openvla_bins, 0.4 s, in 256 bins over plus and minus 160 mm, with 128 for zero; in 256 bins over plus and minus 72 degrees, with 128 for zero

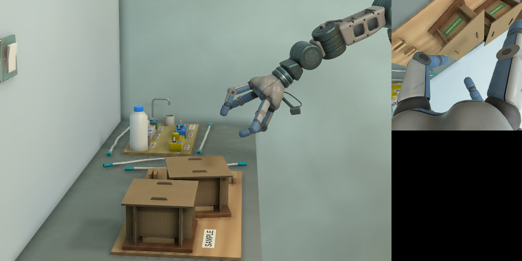R 106 -24 1756, -73 68 0, -64 -69 -35, 60, tips 0 -40 158, 124 0 138, 0 40 157, -124 0 138. Base. Camera 651, 1 -97 -26

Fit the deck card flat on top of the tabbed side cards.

done
